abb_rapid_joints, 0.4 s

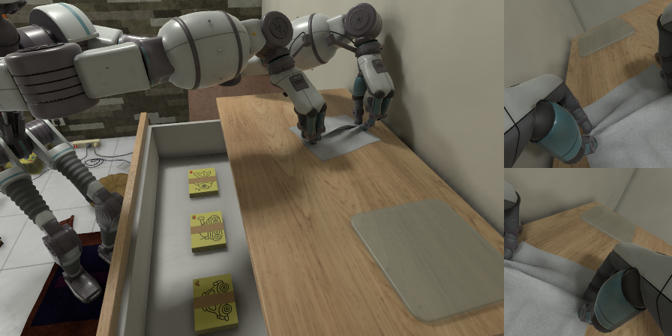R joints 136 -13 -92 55 64 -88 101, 880 316 970, 8 16 -98, 86 -51 -1, 0, tips 22 46 153, 24 77 154, 9 54 88. L joints 113 37 -30 47 69 -87 -31, 971 462 970, -4 -8 -100, -86 51 -1, 0, tips 22 -47 152, 24 -77 154, 9 -54 88. Torso joints 277. Camera 1126 -306 1377, -44 65 -62, 83 56 1
T_ROB_R: MoveAbsJ [136.5,-12.7,-92.5,54.7,63.6,-88.2,101.4], vmax, fine, tool0;
T_ROB_R: g_MoveTo 0.0;
T_ROB_R: Set_thumb [22.2,45.7,152.7];
T_ROB_R: Set_index [24.0,76.6,154.3];
T_ROB_R: Set_middle [8.8,54.4,88.4];
T_ROB_L: MoveAbsJ [112.5,36.8,-30.3,47.0,68.6,-87.1,-31.0], vmax, fine, tool0;
T_ROB_L: g_MoveTo 0.0;
T_ROB_L: Set_thumb [21.8,-47.2,152.2];
T_ROB_L: Set_index [24.0,-76.6,154.0];
T_ROB_L: Set_middle [8.9,-54.5,88.2];
Set_torso [277.2];

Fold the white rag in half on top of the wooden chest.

T_ROB_R: MoveAbsJ [136.3,-12.9,-92.6,54.2,63.6,-88.0,101.1], vmax, fine, tool0;
T_ROB_R: g_MoveTo 19.0;
T_ROB_R: Set_thumb [20.9,28.5,153.5];
T_ROB_R: Set_index [22.0,89.6,155.3];
T_ROB_R: Set_middle [8.8,54.4,91.5];
T_ROB_L: MoveAbsJ [112.7,36.6,-30.5,46.3,68.5,-87.0,-31.3], vmax, fine, tool0;
T_ROB_L: g_MoveTo 19.5;
T_ROB_L: Set_thumb [20.8,-28.3,153.6];
T_ROB_L: Set_index [21.5,-90.2,155.3];
T_ROB_L: Set_middle [8.9,-54.4,91.3];
